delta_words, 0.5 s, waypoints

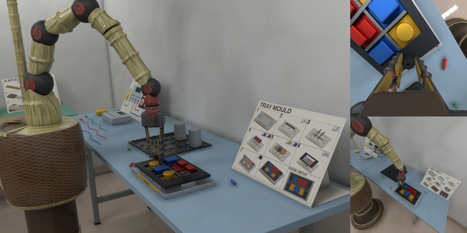R -115 504 1499, -1 100 -1, -98 0 17, 30. Base. Camera 1376, -2 23 97, 100 7 0

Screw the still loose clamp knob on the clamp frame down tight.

R left 2 down 1 away 4 tipnear 1 cw 63 tipright 1 close 10 B500500500
